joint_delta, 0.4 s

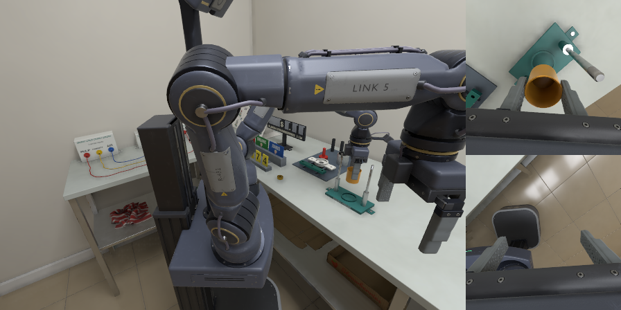R joints 18 -2 17 92 -19 89 0, 364 -316 314, 0 0 -100, 0 -100 0, 110. L joints -18 35 -7 89 -18 61 6, 502 135 131, 0 0 -100, -27 -96 0, 49. Torso joints 523. Base. Camera 110 -622 588, -8 90 -43, 100 6 -6

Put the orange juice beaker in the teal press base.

L507517498512497470502496 B500500500
